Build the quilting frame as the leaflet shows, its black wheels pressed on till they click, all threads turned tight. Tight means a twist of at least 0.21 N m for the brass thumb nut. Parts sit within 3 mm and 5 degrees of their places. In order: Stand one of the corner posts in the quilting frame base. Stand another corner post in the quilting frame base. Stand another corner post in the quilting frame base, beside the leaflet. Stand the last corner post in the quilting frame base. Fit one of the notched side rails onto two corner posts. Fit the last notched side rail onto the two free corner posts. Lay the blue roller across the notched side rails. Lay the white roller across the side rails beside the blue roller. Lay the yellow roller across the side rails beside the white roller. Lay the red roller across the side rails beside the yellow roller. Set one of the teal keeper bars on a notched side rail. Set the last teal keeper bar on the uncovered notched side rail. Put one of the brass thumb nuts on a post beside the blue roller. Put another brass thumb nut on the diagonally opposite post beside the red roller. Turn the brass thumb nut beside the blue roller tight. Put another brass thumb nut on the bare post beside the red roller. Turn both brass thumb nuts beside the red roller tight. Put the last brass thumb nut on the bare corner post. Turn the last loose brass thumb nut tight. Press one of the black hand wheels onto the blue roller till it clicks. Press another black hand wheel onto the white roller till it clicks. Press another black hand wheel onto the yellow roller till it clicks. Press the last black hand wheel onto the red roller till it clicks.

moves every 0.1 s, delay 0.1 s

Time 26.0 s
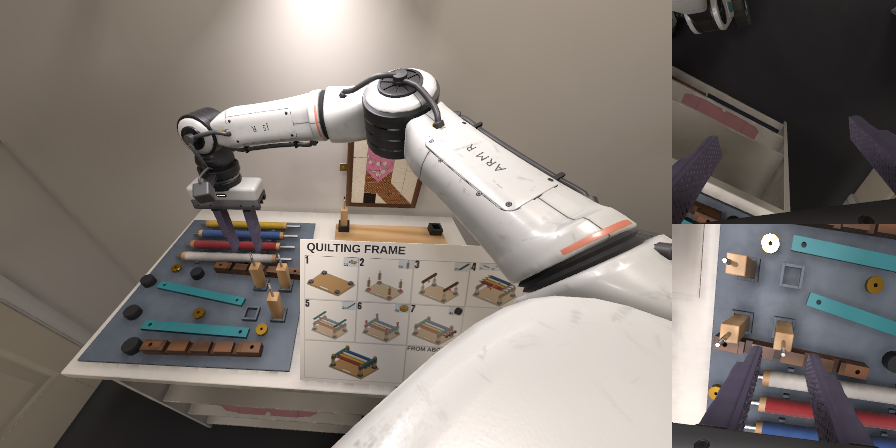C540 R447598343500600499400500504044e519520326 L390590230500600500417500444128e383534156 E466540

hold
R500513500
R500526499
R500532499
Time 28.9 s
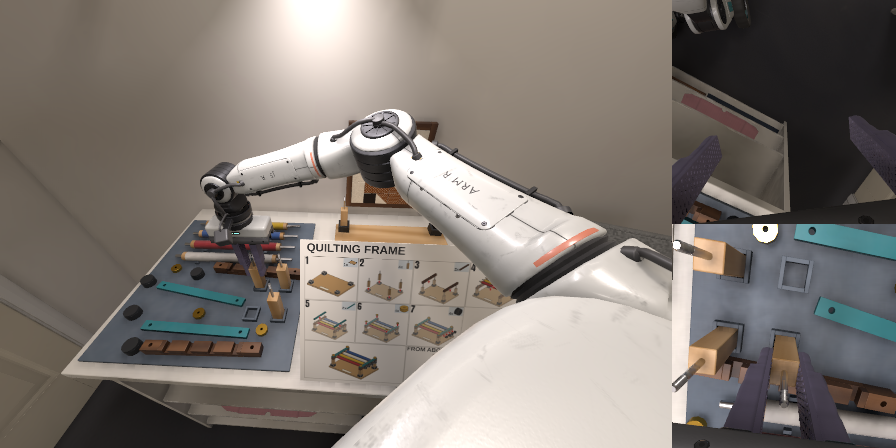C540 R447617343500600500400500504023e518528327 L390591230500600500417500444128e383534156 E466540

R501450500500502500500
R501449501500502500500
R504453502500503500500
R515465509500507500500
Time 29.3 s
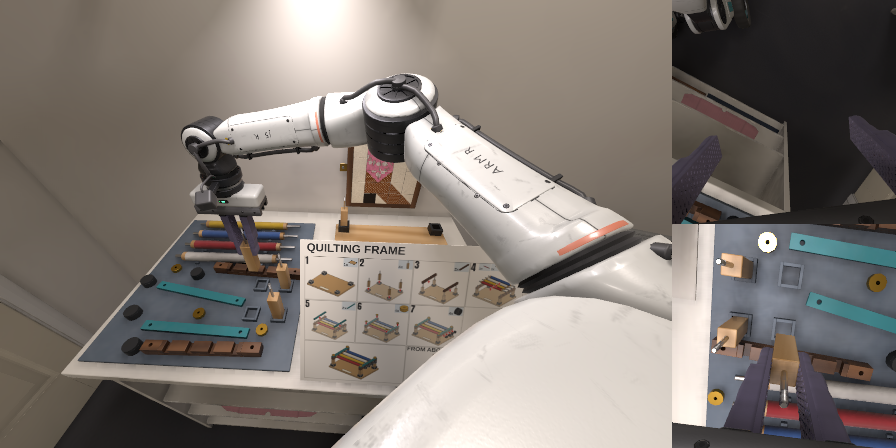C540 R447596343500600500400500507023e521518326 L390591230500600500417500444128e383534156 E466540

R527479517500510500500e523485505
R537493524499513500500
R543502527499515499500
R546506527500516499500
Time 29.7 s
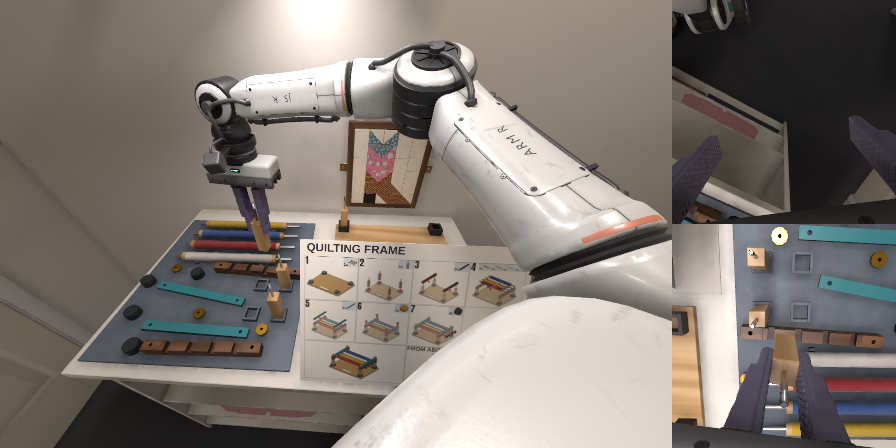C540 R460588351499600499403500523023e534514330 L390591230500600500417500444128e383534156 E466540

R546506527500516500500
R546505527500515500500
R547506526500515499500e535500502
R548506525500516499500
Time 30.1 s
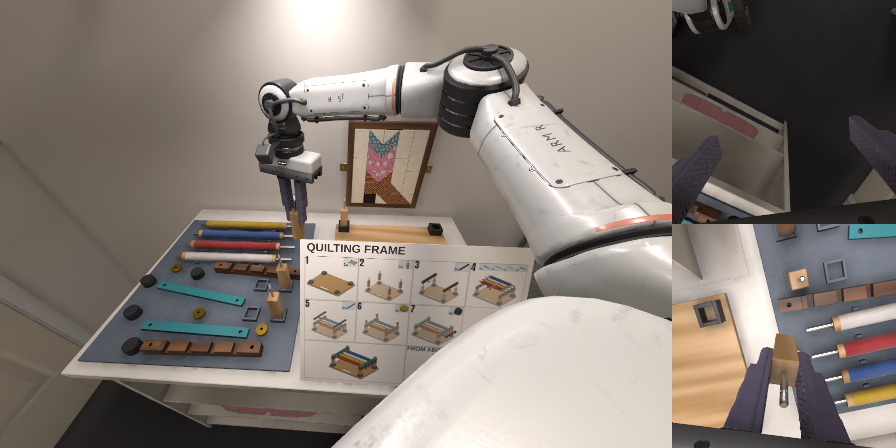C540 R480591363499600499411500546023e550515332 L390591230500600500417500444128e383534156 E466540

R548505524500516499500
R549506524500515500500
R548506523500515500500
R548506522500516499500
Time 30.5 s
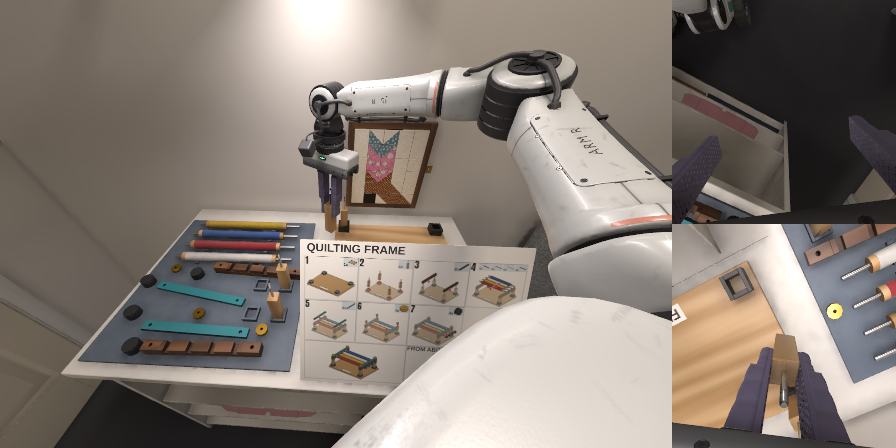C540 R501593373499600499424500565023e565518332 L390591230500600500417500444128e383534156 E466540

R549506521500516499500e526503495
R549506520500515500500e527505494
R550506519500515500500e528512494
R551506518500516499500e526514494
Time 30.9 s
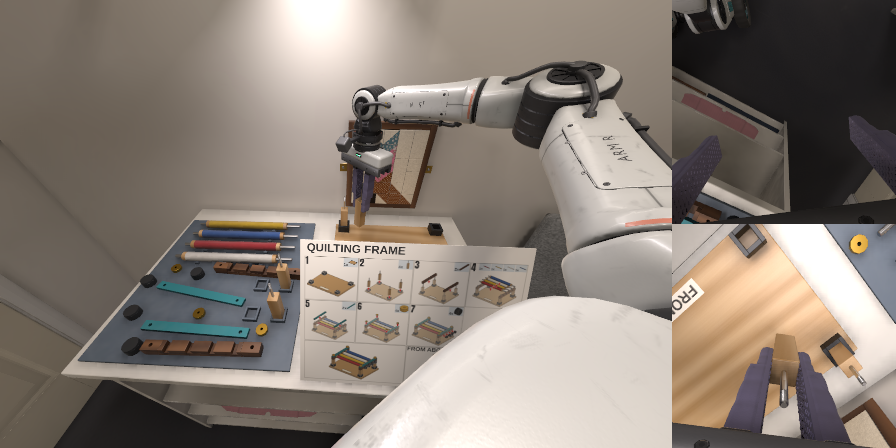C540 R523596382499600499442500581023e577521330 L390591230500600500417500444128e383534156 E466540

R551506517500516499500e523510493
R550506515501516499500
R551506514501515499500
R552506513500515500500
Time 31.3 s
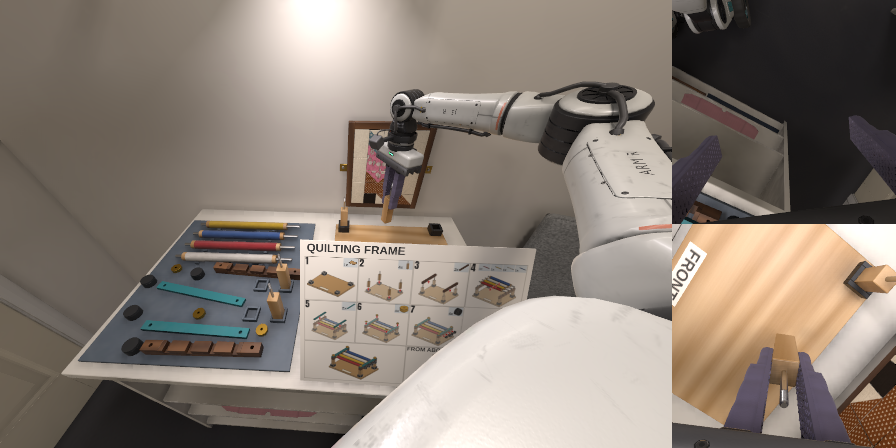C540 R545599389500600500463500593023e587525326 L390591230500600500417500444128e383534156 E466540

R552507511500516500500
R552507510500516499500
R552508508500515499500
R551511507500515499500
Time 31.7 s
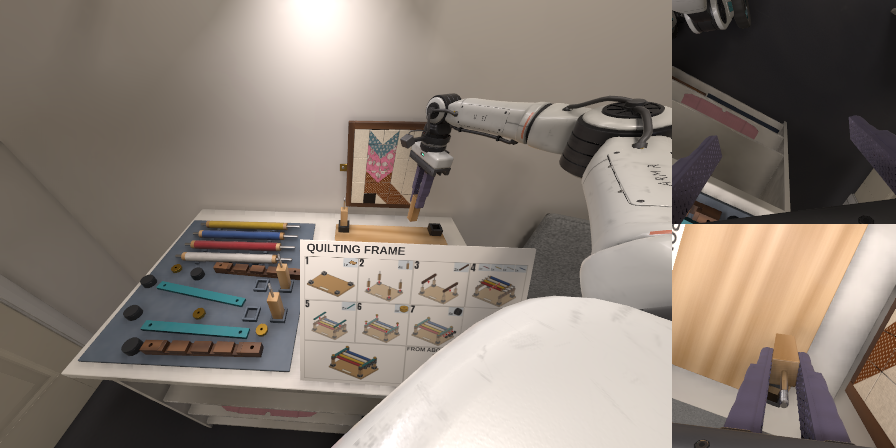C540 R568602394500600499486501599023e593529323 L390591230500600500417500444128e383534156 E466540

R547514507500514500500
R534517505501511500500
R520517503501507499500
R508511502
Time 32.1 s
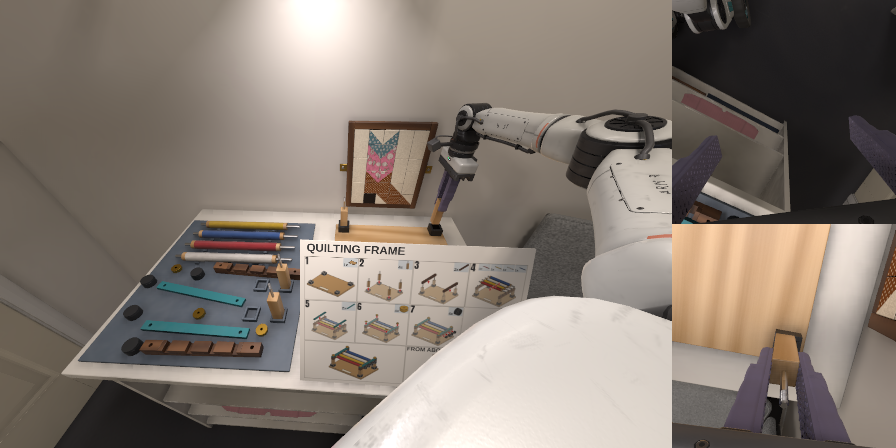C540 R585609396499600500505500600023e595533322 L390591230500600500417500444128e383534156 E466540

hold
R500500500
hold
R500500500
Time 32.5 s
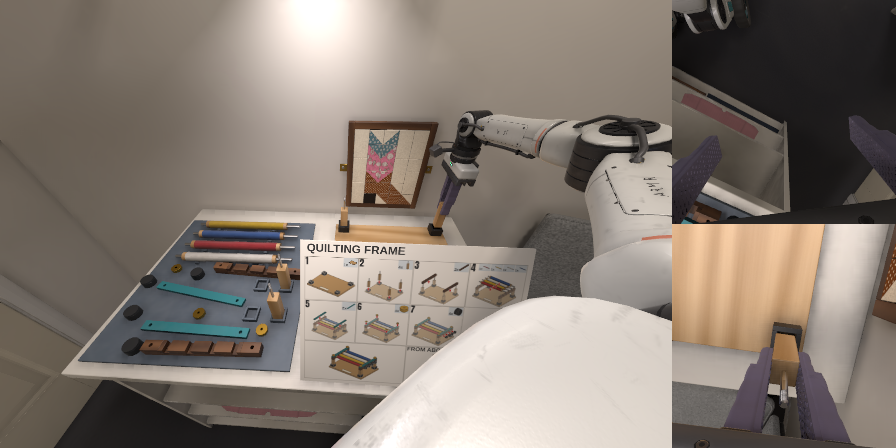C540 R587610396500600500506500600023e595533323 L390591230500600500417500444128e383534156 E466540

R500503501500499500500
R500506502
R499508502500499500500
R500509500
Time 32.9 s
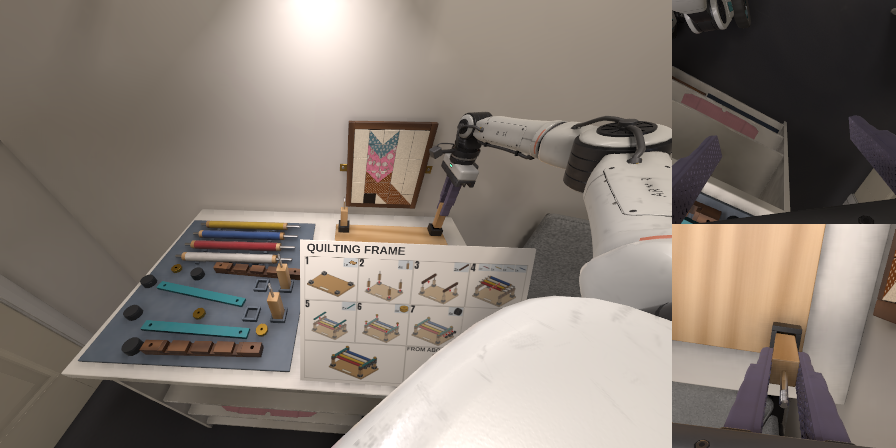C540 R587612397500600500505500600023e594534323 L390591230500600500417500444128e383534156 E466540

R500509500
R500509500
hold
hold
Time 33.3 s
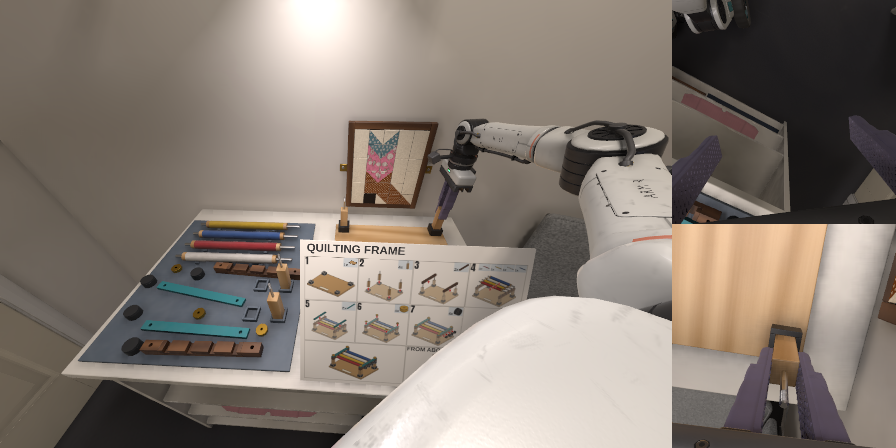C540 R587616397500600500504500600023e594535324 L390591230500600500417500444128e383534156 E466540

hold
R500500500
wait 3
R500506500
R500511500500500500515
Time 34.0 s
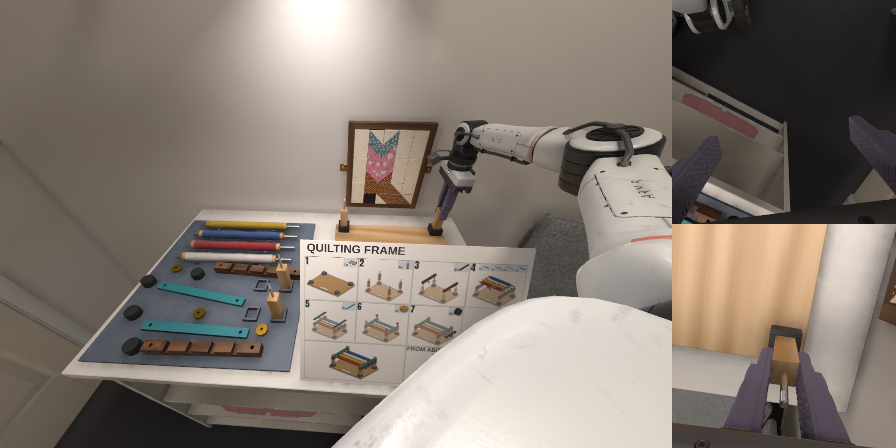C540 R587616397500600500504500600023e594535324 L390591230500600500417500444128e383534156 E466540

R500509500
hold
hold
R499501501 L500500500
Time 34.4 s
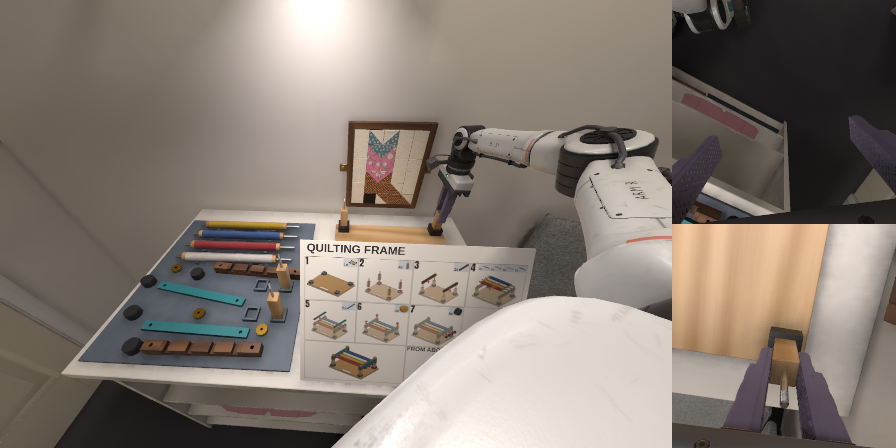C540 R587619397500600500504500600038e593536324 L390591230500600500417500444128e383534156 E466540

R500500500
R500497500
R500483500
R500467500500501500500
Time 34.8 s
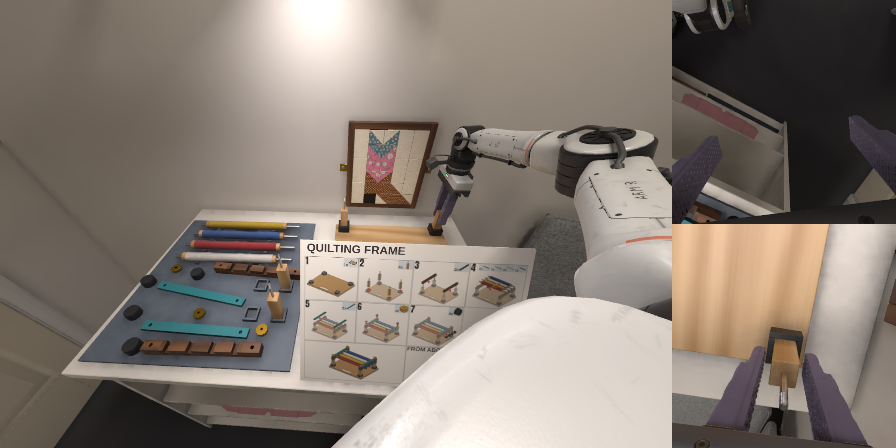C540 R586618397500600500504500600038e594535324 L390591230500600500417500444128e383534156 E466540

R500455500500502500500
R497453498500503500506 L500500500
R484461493499507500500
R471473487499512500500
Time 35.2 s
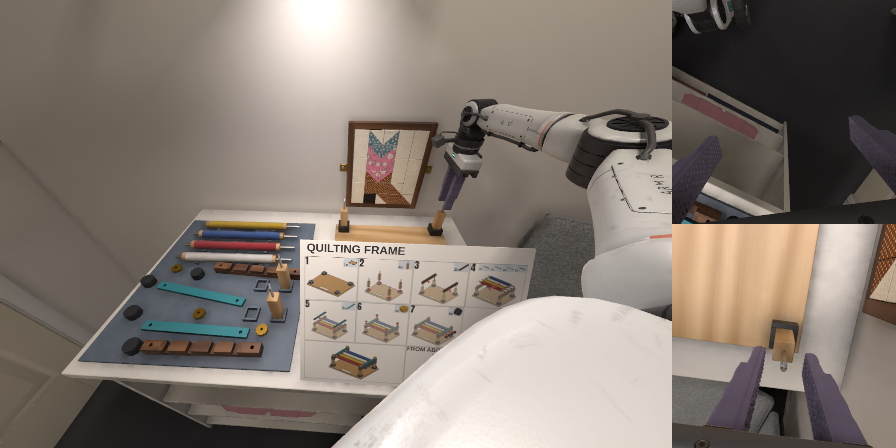C540 R585600397500600500509500600038e596530322 L390591230500600500417500444128e383534156 E466540

R459486482500516500500
R452495478500518500500
R450498477499518500500e500494498
R449499477499518500500
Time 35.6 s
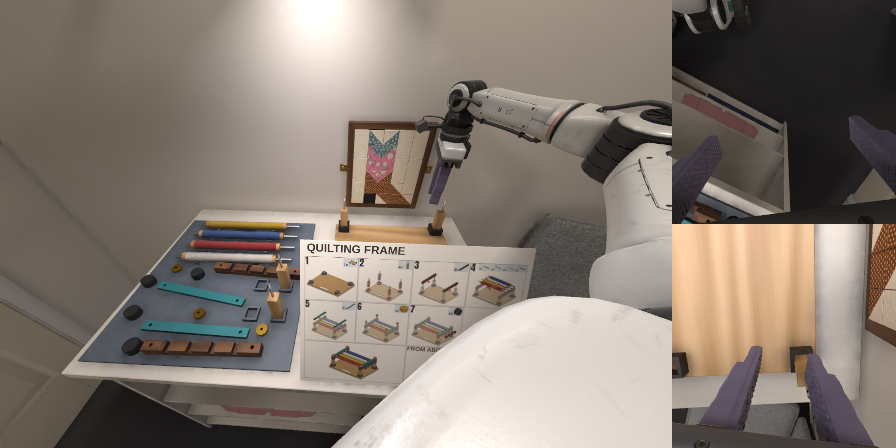C540 R567594389500600500532500595044e598528320 L390591230500600500417500444128e383534156 E466540

R448499477500519500500
R448500477500519501500
R450500477499519501500
R449499477499519501500
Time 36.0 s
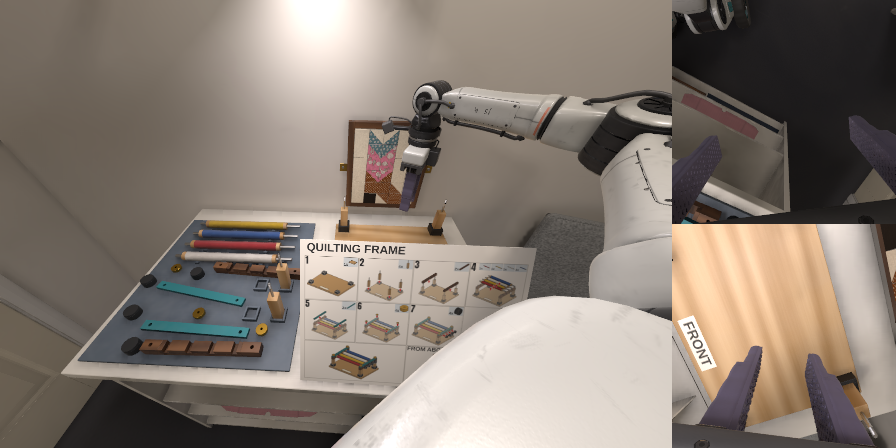C540 R545593379500600500557499582044e593525323 L390590230500600500417500444128e383534156 E466540

R449499477500518501500e479489510
R449499477500518501500e476487510
R449499477500519501500
R449499477499519500500
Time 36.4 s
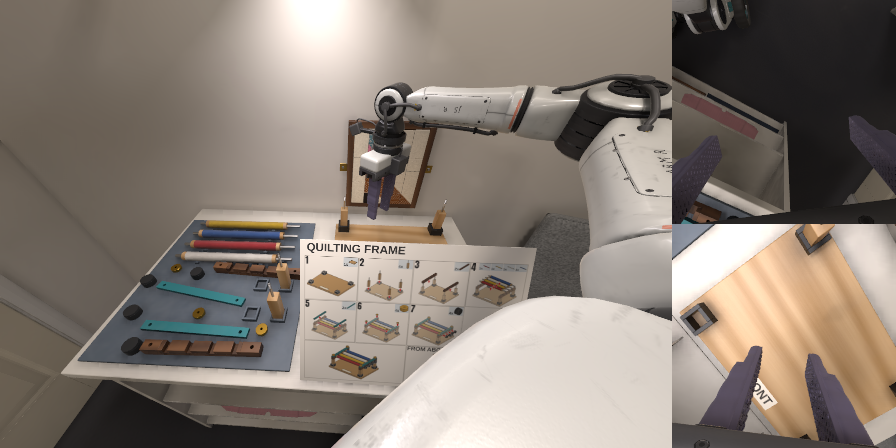C540 R522593369500600500577500564044e583520327 L390590230500600500417500444128e383534156 E466540

R450499478499519500500
R449499478500519501500
R449499477500518501500e463489506
R449499477500518501500e460488504
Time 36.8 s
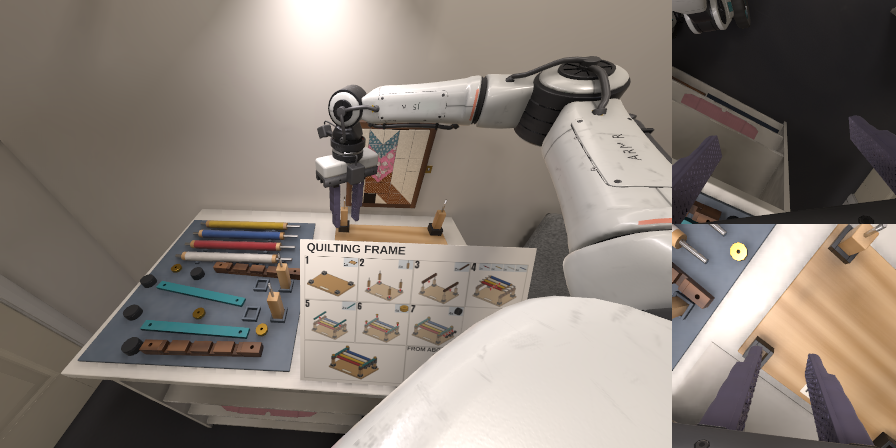C540 R500593359500600500592500540044e567516331 L390591230500600500417500444128e383534156 E466540

R450499478500519500500
R450501477500519500500
R450504478500518501500
R453508479500517501500
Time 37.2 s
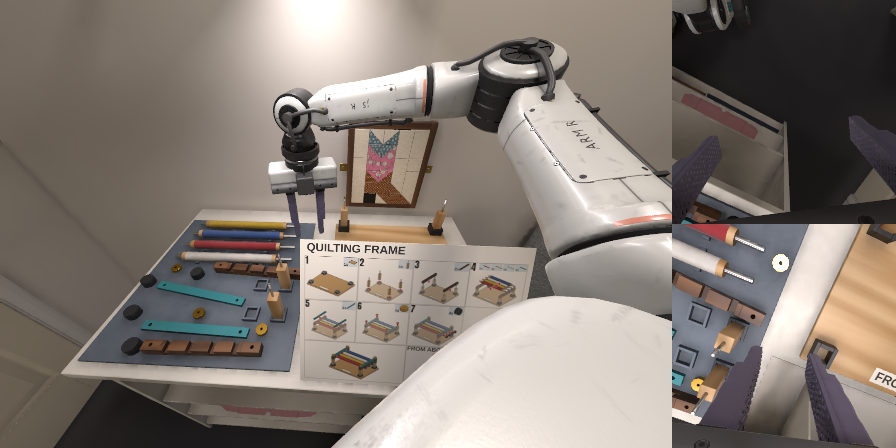C540 R478593349501600500599499513044e547513331 L390591230500600500417500444128e383534156 E466540

R464512484500513501500
R478514490500509501500
R490510496
hold
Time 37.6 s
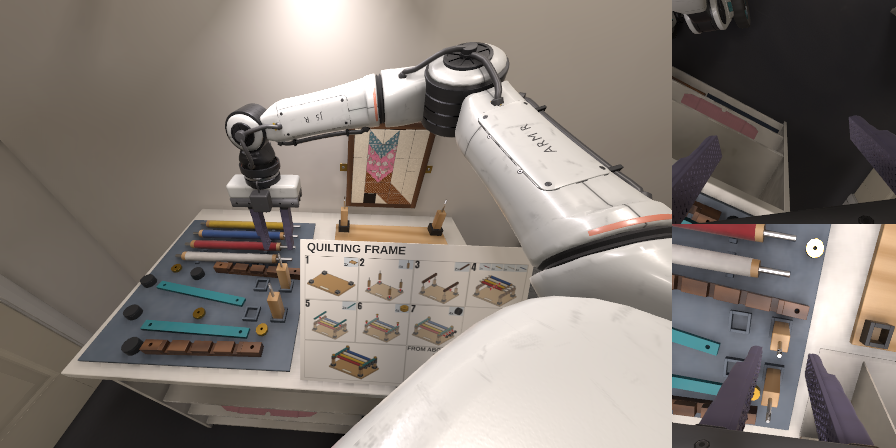C540 R464598343500600500600500495044e537515331 L390591230500600500417500444128e383534156 E466540

R500500500500500500500
hold
R500501500
R500512500
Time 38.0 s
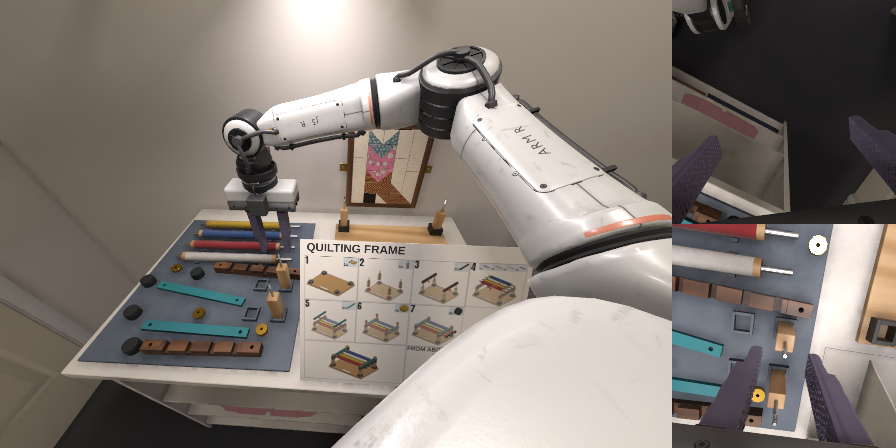C540 R464598343500600500600500495044e537515331 L390591230500600500417500444128e383534156 E466540

R502525500500499500500
R501531500
R501531500
R500529499e495509501
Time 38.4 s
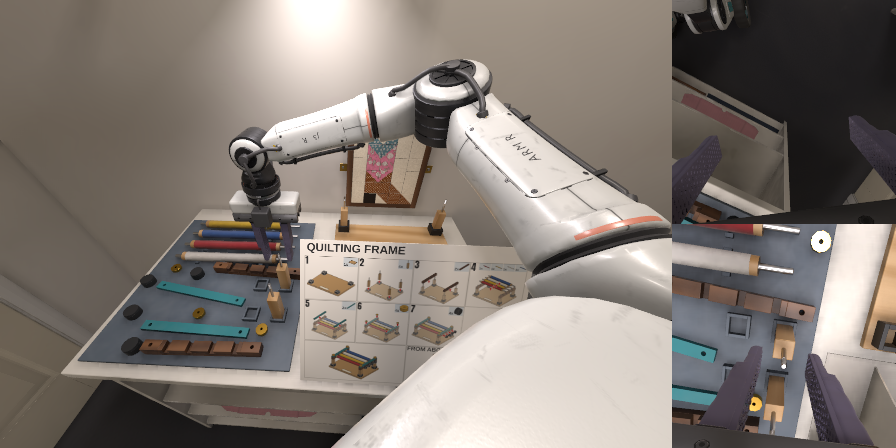C540 R464608342500600500600500496044e535521332 L390590230500600500417500444128e383534156 E466540

R500526500e495509501
R500522501
R500519500501500500460
R500512500501500500460
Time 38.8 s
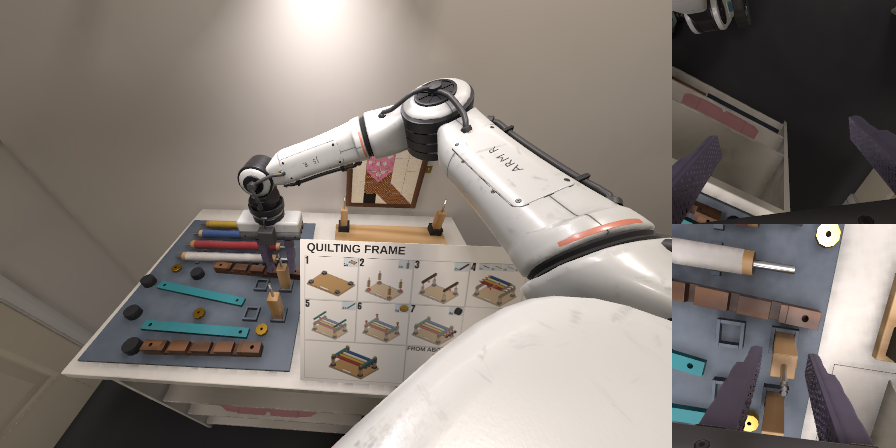C540 R464619343500600500600500496044e533525332 L390591230500600500417500444128e383534156 E466540

R500504500500500500460
hold
R500500500500500500473
hold
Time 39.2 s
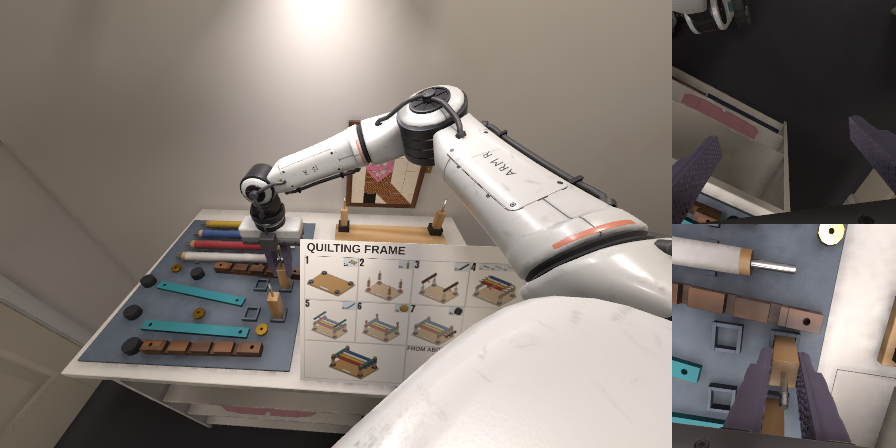C540 R464621343500600500600500496023e533525333 L390591230500600500417500444128e383534156 E466540

hold
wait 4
R500484500
R500468500
R502460503
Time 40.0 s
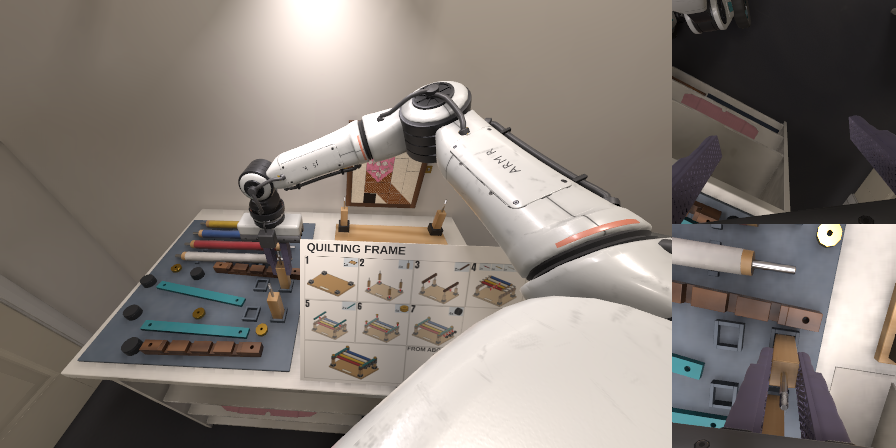C540 R464615343500600500600500496023e535522332 L390591230500600500417500444128e383534156 E466540

R506463506
R515476515
R525490523
R536498526
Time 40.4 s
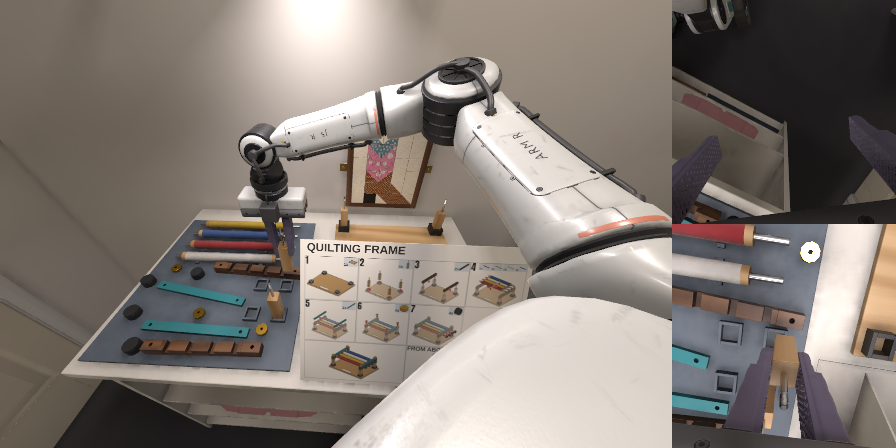C540 R471604349500600500600500496023e542518333 L390591230500600500417500444128e383534156 E466540

R544500521500501500500
R550500508
R551500495e548496496
R545502484e545496493
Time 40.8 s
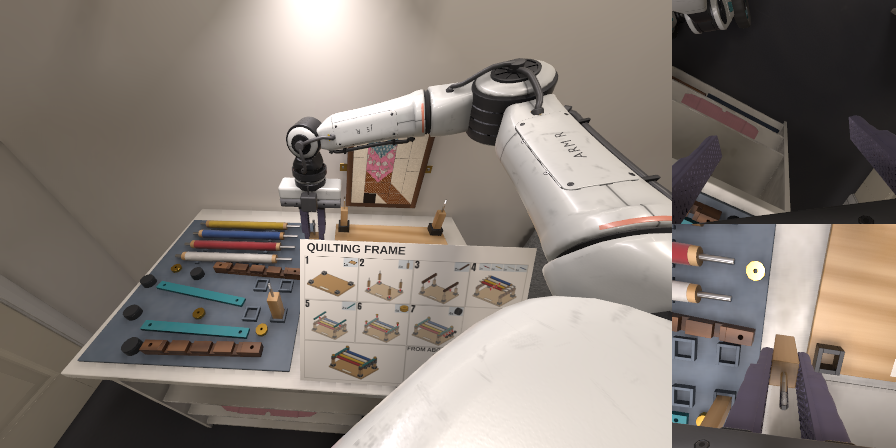C540 R491604353499600500600501495023e562518332 L390591230500600500417500444128e383534156 E466540

R538506479e539499492
R526513484e524507496
R513517491499501499500e512511500
R504513496
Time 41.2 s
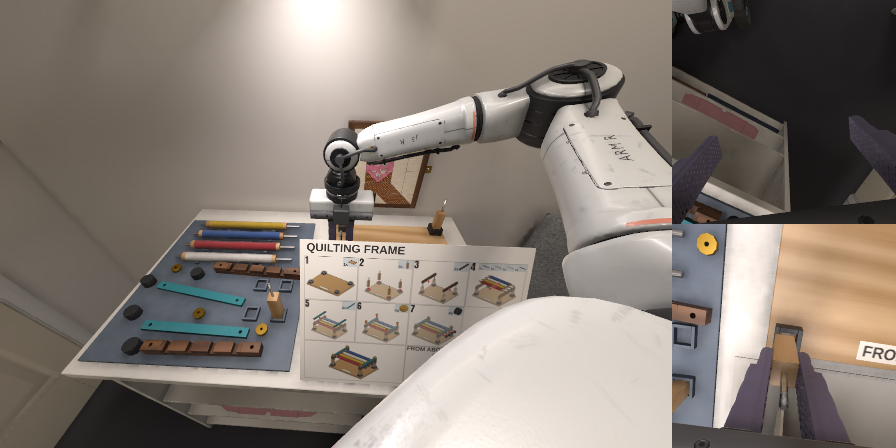C540 R503609346500600500600500494023e573520330 L390591230500600500417500444128e383534156 E466540

R501505500
R500500500
hold
hold
hold
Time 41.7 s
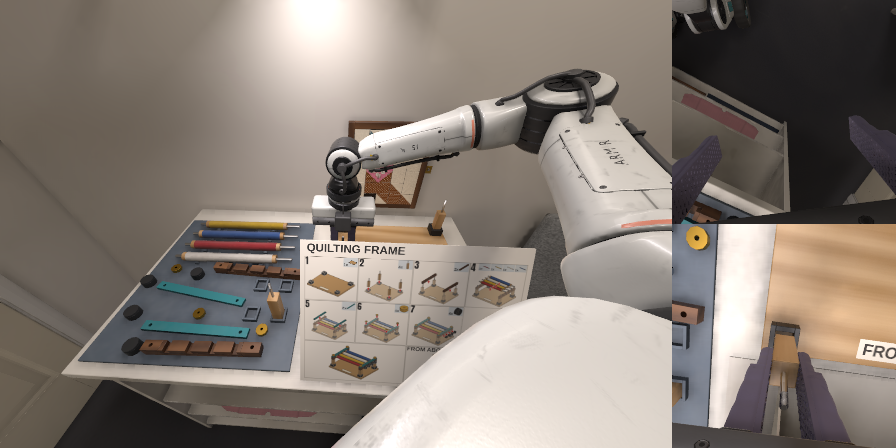C540 R503610346500600500600500494023e574521331 L390591230500600500417500444128e383534156 E466540

R500504501
R500508501
R500510501
R500509500
R500509500
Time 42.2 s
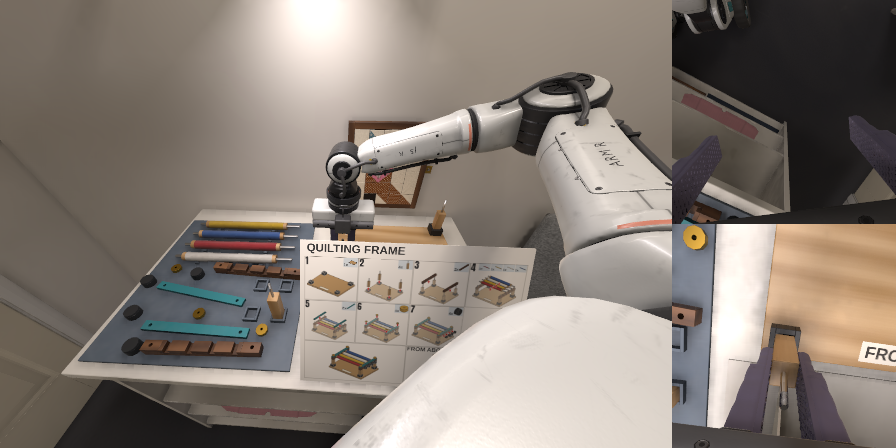C540 R503614346500600500600500494023e573522331 L390591230500600500417500444128e383534156 E466540

R500508500
R500505500
hold
hold
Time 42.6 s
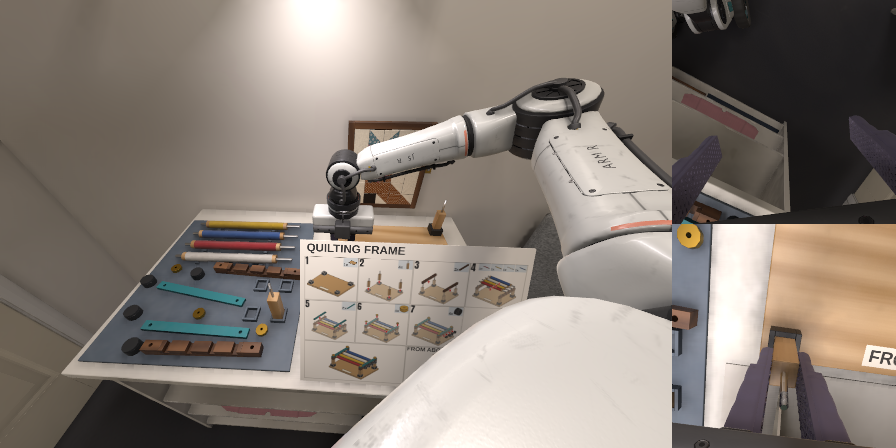C540 R503616346500600500600500494023e572523332 L390591230500600500417500444128e383534156 E466540

hold
hold
hold
R500499500
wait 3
R500506499
R500511499500500500515
R500509500
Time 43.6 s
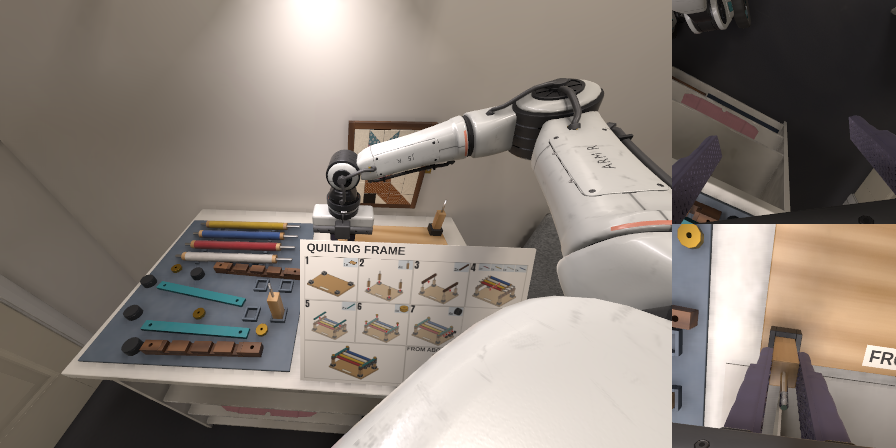C540 R503618346500600500600500494023e572524332 L390591230500600500417500444128e383534156 E466540

hold
hold
hold
hold
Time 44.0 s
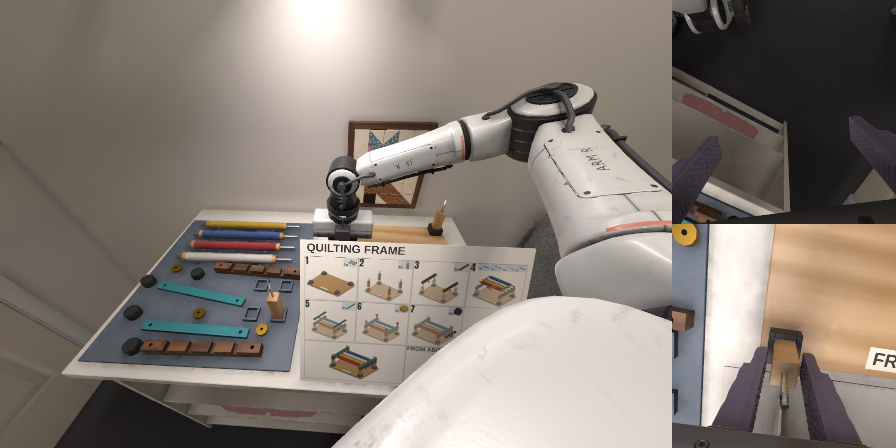C540 R503619346500600500600500494038e572524332 L390591230500600500417500444128e383534156 E466540

R500497500
R500485500
R499470500501500500500
R497459501503500500500
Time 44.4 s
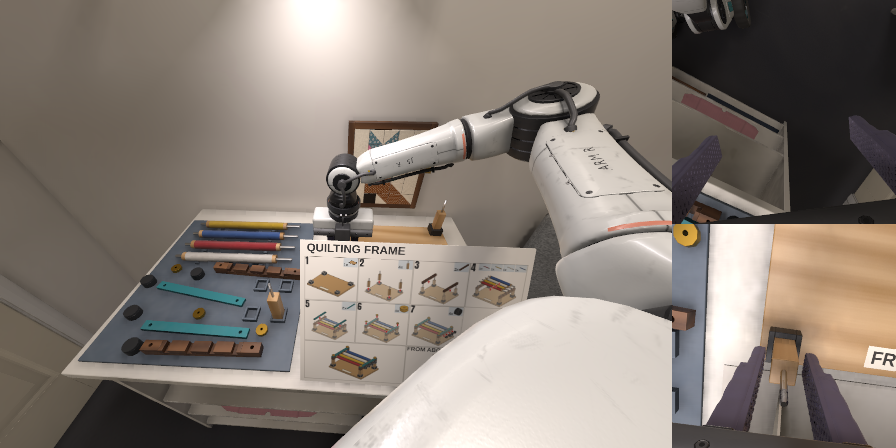C540 R503615346500600500600500494038e573522331 L390591230500600500417500444128e383534156 E466540

R493453502504500500506
R485452504506500500500e491476495
R477455505508500499500
R469462506510500499500
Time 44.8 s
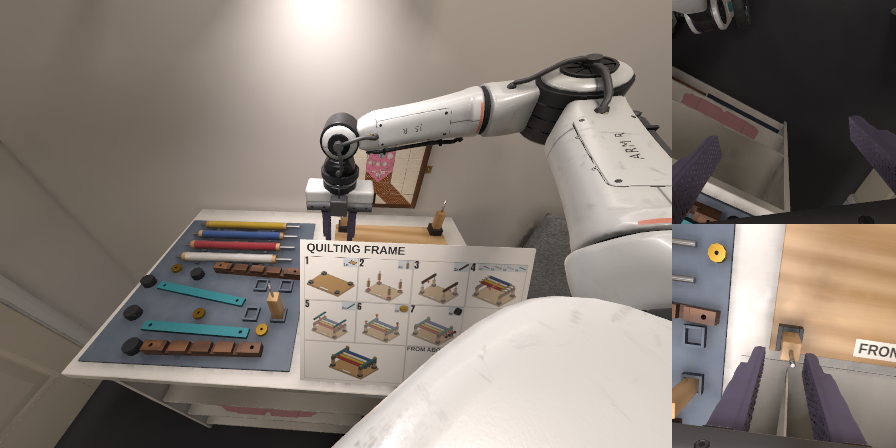C540 R499595347500600508600501494044e570512329 L390591230500600500417500444128e383534156 E466540

R462468505511500499500
R459472498513499499500
R461473489513499499500
R466474478514500500500
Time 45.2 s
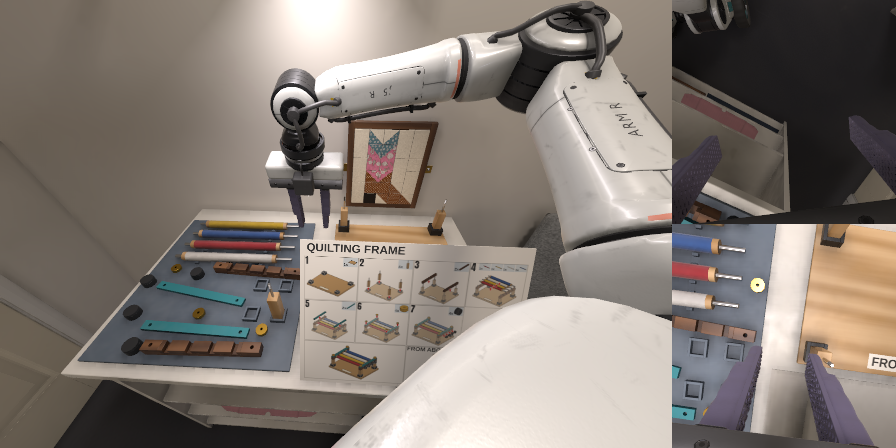C540 R482581347502597525600500495044e554503327 L390591230500600500417500444128e383534156 E466540

R471477470514500500500e464473483
R474484464514500499500e463474479
R477493462513500499500e460480478
R481510467512500500500
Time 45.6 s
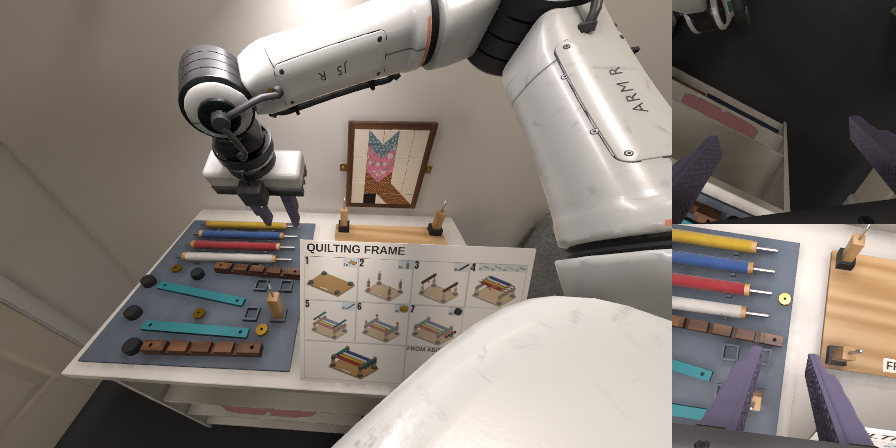C540 R470572334503589545600500495044e537492319 L390591230500600500417500444128e383534156 E466540

R485526474510500500500
R490539483507499500500
R494544490504499500500
R497538495502500500500
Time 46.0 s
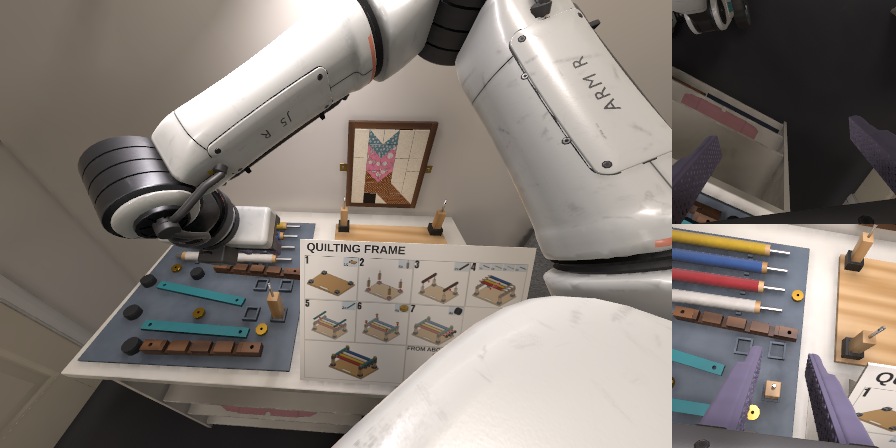C540 R464584324503582557600500495044e521496315 L390590230500600500417500444128e383534156 E466540

R499527498501500500500
R500514499
hold
R500500500500500500500
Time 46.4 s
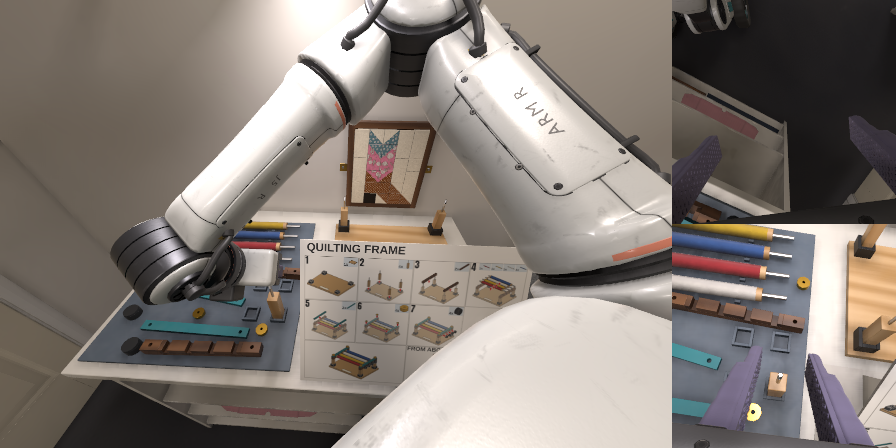C540 R464594323503581559600500495044e517499315 L390590230500600500417500444128e383534156 E466540

hold
R500502500
R501513500
R501524500e489510500
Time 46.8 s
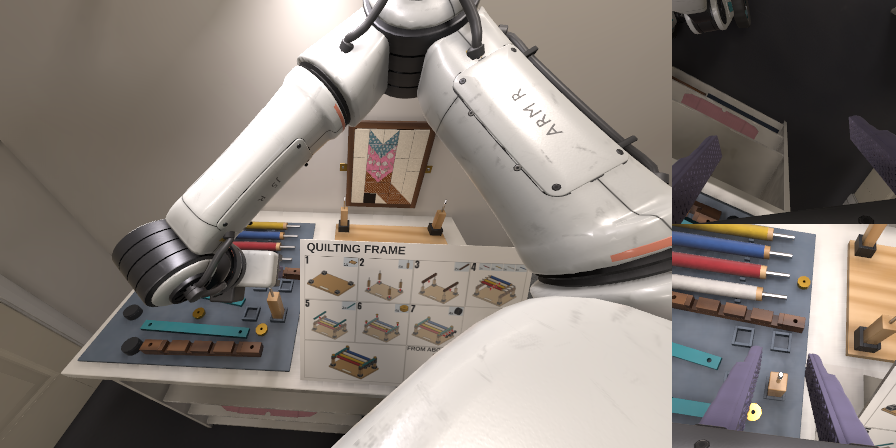C540 R464596323503581559600500495044e516501316 L390590230500600500417500444128e383534156 E466540

R500530500
R499530500
R500529500
R500526500
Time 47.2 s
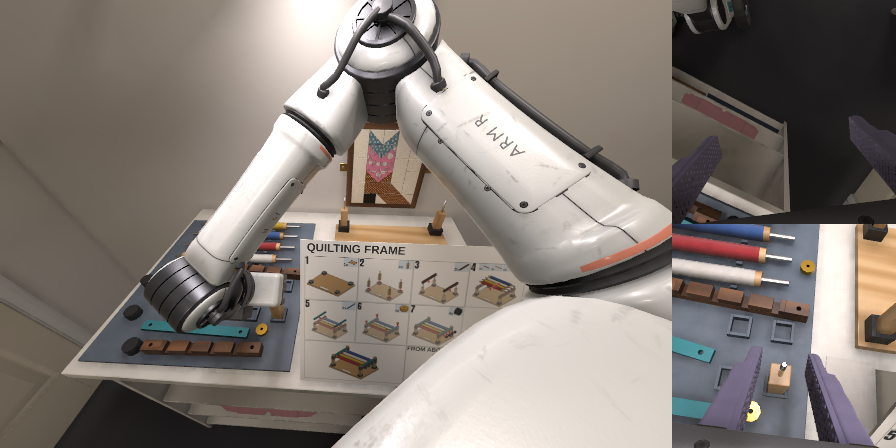C540 R464609323503581559600500495044e510508316 L390591230500600500417500444128e383534156 E466540

R500523500
R500519500500499500460
R500512500500499500460
R500504500500500500460
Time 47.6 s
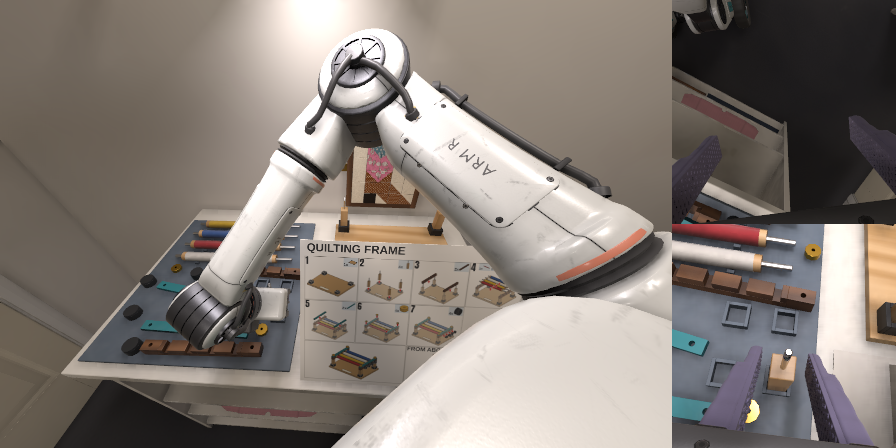C540 R464618323503581559600500496044e507513316 L390591230500600500417500444128e383534156 E466540

hold
R500500500500500500471
hold
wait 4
R500484500
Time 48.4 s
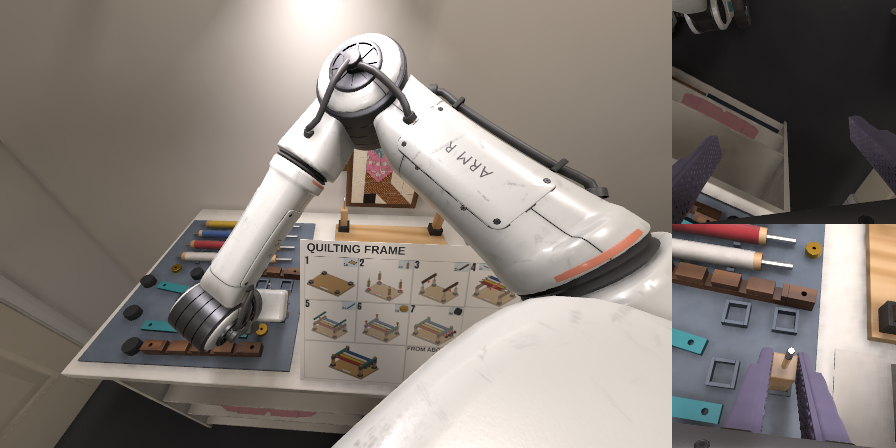C540 R464618323503581559600500496023e507513317 L390591230500600500417500444128e383534156 E466540

R500466500500498500500e513475497
R499453500500496500500
R499447500500496500500
R499445500500496500500
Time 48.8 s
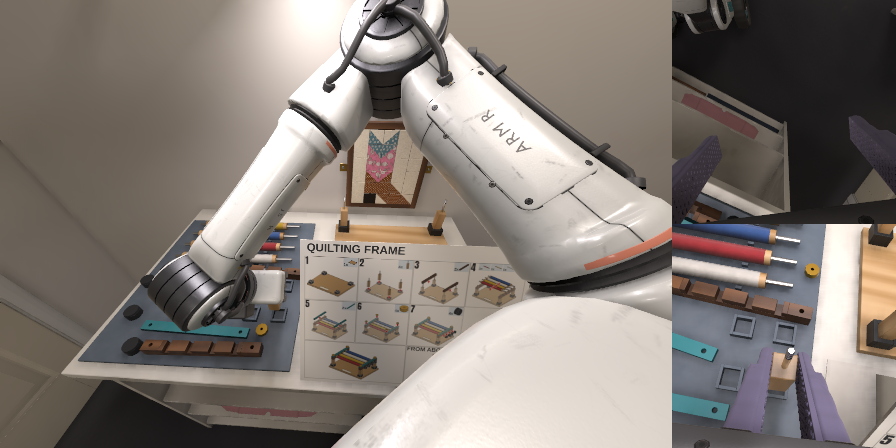C540 R463599323500581559600500500023e516501316 L390591230500600500417500444128e383534156 E466540

R499445500500495500500
R500445500501495500500
R500446501501495500500e527476492
R501450502500494499500e528480493
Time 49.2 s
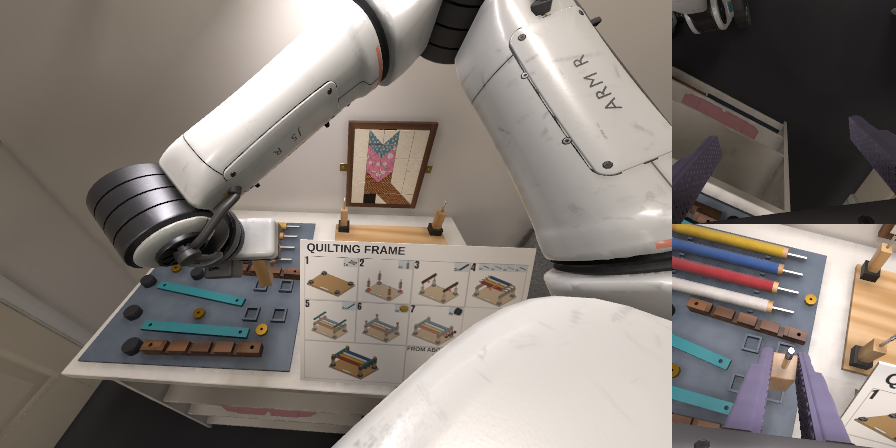C540 R463575323495581559600500508023e528490313 L390591230500600500417500444128e383534156 E466540

R504457504500492499500e531486498
R511472510500487500500e539494506
R518488515500483500500
R521499518500482500500
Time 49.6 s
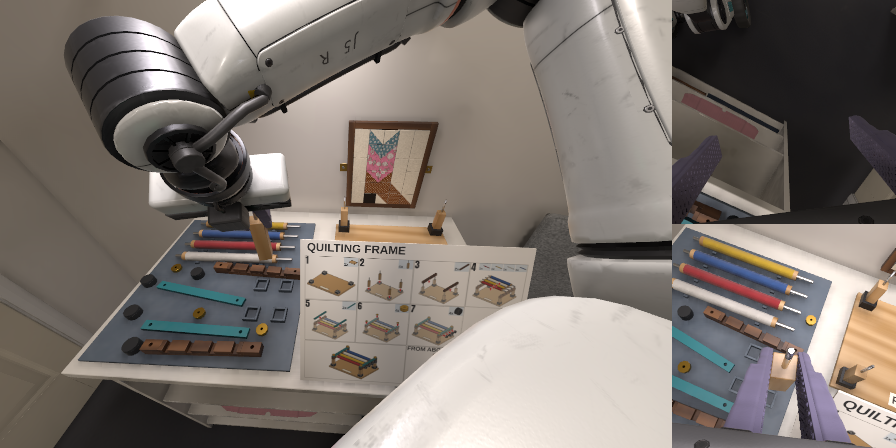C540 R468562327484581557596500527023e545487316 L390591230500600500417500444128e383534156 E466540

R521504517500482500500
R521506516500481500500
R521507516500481500500
R522507516500481499500
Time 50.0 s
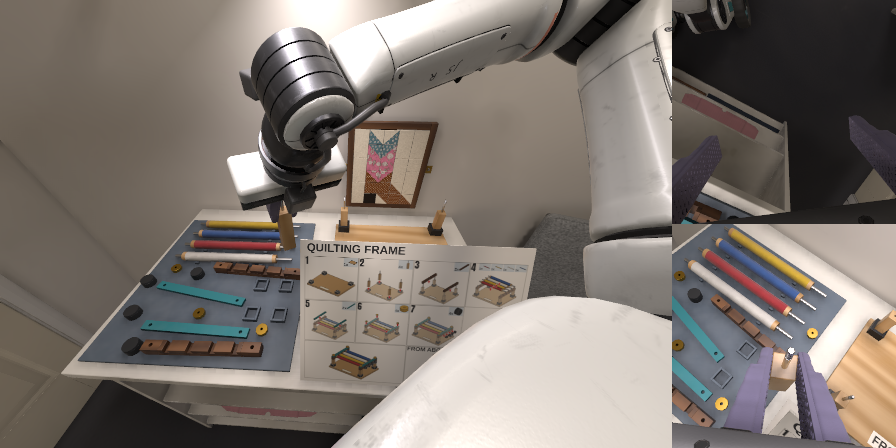C540 R477565334469581550585501553023e569497321 L390591230500600500417500444128e383534156 E466540

R523506515501482499500
R523506514501482500500
R523507514500481500500
R524507513500481500500
